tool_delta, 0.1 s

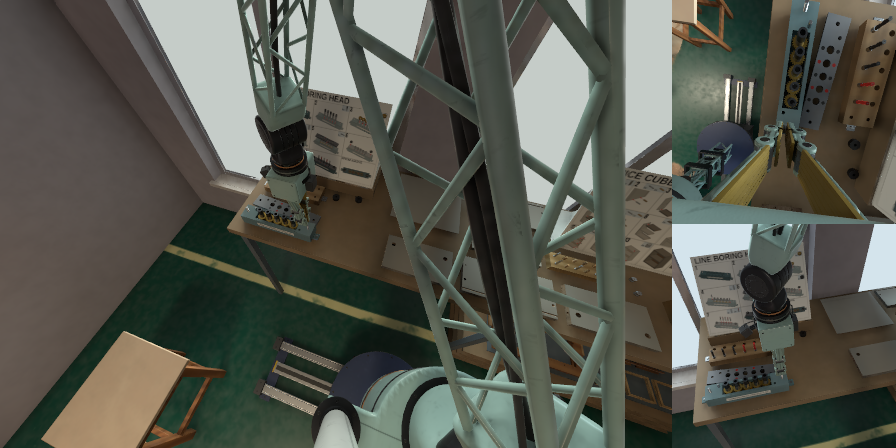R -109 660 453, 2 100 0, 32 -1 95, 6. Base. Camera 781, 0 84 55, 100 0 0

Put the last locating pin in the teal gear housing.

R520496521501503500494
